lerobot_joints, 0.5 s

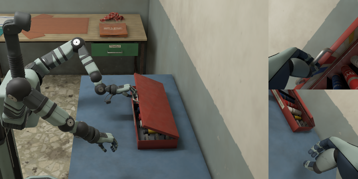R joints 166 29 -19 121 -14 -5 -48, 490 -310 155, 16 7 -99, 93 33 17, 19, tips 12 23 104, 18 55 105, 4 55 106, -11 55 102. L joints 121 23 42 108 23 64 -25, 645 120 158, 73 0 -68, -68 0 -73, 0, tips 13 -39 103, 18 -44 105, 4 -39 104, -10 -37 101. Torso joints 660. Base. Camera 493 -1407 1132, 8 85 -52, 100 -8 3
{"right_j1.pos": 166.4, "right_j2.pos": 29.4, "right_j3.pos": -18.8, "right_j4.pos": 120.5, "right_j5.pos": -14.2, "right_j6.pos": -4.7, "right_j7.pos": -47.9, "right_grip.pos": 24, "right_thumb_x.pos": 12.1, "right_thumb_y.pos": 23.1, "right_thumb_z.pos": 104.2, "right_index_x.pos": 17.5, "right_index_y.pos": 54.9, "right_index_z.pos": 105.4, "right_middle_x.pos": 3.7, "right_middle_y.pos": 55.4, "right_middle_z.pos": 105.6, "right_ring_x.pos": -10.8, "right_ring_y.pos": 55.3, "right_ring_z.pos": 102.4, "left_j1.pos": 121.4, "left_j2.pos": 23.3, "left_j3.pos": 41.8, "left_j4.pos": 107.8, "left_j5.pos": 22.6, "left_j6.pos": 64.0, "left_j7.pos": -25.2, "left_grip.pos": 0, "left_thumb_x.pos": 12.5, "left_thumb_y.pos": -38.8, "left_thumb_z.pos": 102.9, "left_index_x.pos": 18.2, "left_index_y.pos": -43.6, "left_index_z.pos": 104.8, "left_middle_x.pos": 3.5, "left_middle_y.pos": -38.8, "left_middle_z.pos": 104.0, "left_ring_x.pos": -10.1, "left_ring_y.pos": -37.3, "left_ring_z.pos": 101.0, "t1.pos": 660.0, "forward.pos": 0.0, "left.pos": 0.0, "turn_left.pos": 0.0}

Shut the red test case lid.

{"right_j1.pos": 166.3, "right_j2.pos": 29.4, "right_j3.pos": -18.8, "right_j4.pos": 120.5, "right_j5.pos": -14.2, "right_j6.pos": -4.7, "right_j7.pos": -47.9, "right_grip.pos": 24, "right_thumb_x.pos": 12.1, "right_thumb_y.pos": 22.3, "right_thumb_z.pos": 104.2, "right_index_x.pos": 17.5, "right_index_y.pos": 54.9, "right_index_z.pos": 105.4, "right_middle_x.pos": 3.7, "right_middle_y.pos": 55.3, "right_middle_z.pos": 105.5, "right_ring_x.pos": -10.8, "right_ring_y.pos": 55.3, "right_ring_z.pos": 102.5, "left_j1.pos": 120.8, "left_j2.pos": 21.9, "left_j3.pos": 38.8, "left_j4.pos": 108.6, "left_j5.pos": 19.1, "left_j6.pos": 67.0, "left_j7.pos": -25.2, "left_grip.pos": 0, "left_thumb_x.pos": 14.8, "left_thumb_y.pos": -53.1, "left_thumb_z.pos": 96.2, "left_index_x.pos": 16.4, "left_index_y.pos": -34.0, "left_index_z.pos": 100.8, "left_middle_x.pos": 3.4, "left_middle_y.pos": -35.9, "left_middle_z.pos": 102.2, "left_ring_x.pos": -10.0, "left_ring_y.pos": -37.1, "left_ring_z.pos": 100.9, "t1.pos": 660.0, "forward.pos": -0.2, "left.pos": 0.0, "turn_left.pos": 0.0}
